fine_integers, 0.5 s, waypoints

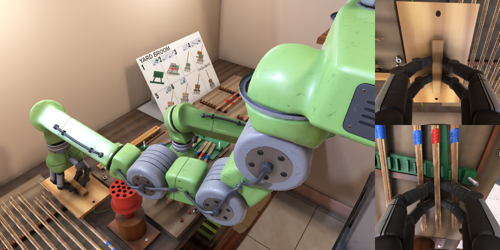R 395 80 39, 1 1 -100, -98 -21 -1, 8, tips 18 -12 146, 18 12 146, -18 13 146, -18 -12 147. L 610 331 94, 0 0 -100, 0 100 0, 12, tips 18 13 146, 18 -15 146, -18 -14 146, -18 13 146. Base. Camera -34 554 748, 52 -61 -60, -77 -64 -2
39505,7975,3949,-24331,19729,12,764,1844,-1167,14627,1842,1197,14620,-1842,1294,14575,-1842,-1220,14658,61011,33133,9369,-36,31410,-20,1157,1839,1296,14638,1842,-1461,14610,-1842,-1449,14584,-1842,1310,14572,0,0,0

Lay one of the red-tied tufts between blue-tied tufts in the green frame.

39410,7984,4066,-24343,19717,23,826,1843,-1279,14622,1842,1290,14606,-1842,1409,14574,-1842,-1327,14663,61029,33133,9409,-37,31410,11,45,1839,-985,13447,1742,1564,13083,-1942,1468,13069,-1942,-1762,12788,9,-6,0
